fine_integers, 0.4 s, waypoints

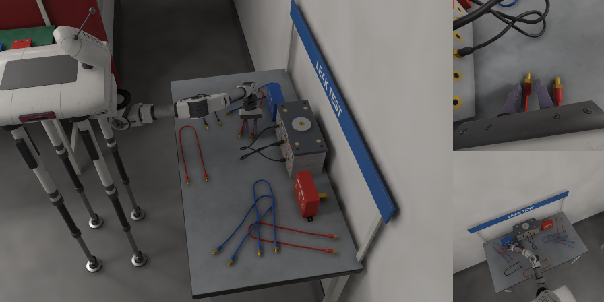R 856 -7 28, -6 -64 -77, -99 10 0, 29. Base. Camera 518 -1439 1621, 9 64 -76, 99 -16 -2
85618,-692,2754,17095,-18997,6267,2872,0,0,0

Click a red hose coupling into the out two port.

84802,-659,1518,17236,-18869,6251,2872,2,21,3
